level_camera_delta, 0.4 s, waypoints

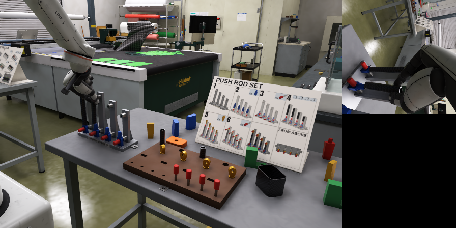R -316 307 1028, 34 77 54, -83 -2 55, 6, tips 22 45 177, 23 81 178, 10 64 89, -14 61 80, -31 59 72. Base. Camera 462, 1 33 94, 100 -2 0

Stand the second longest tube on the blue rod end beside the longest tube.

R500503501497500496494t503514496i502488495m500499500r500500500l501500500 B500500500
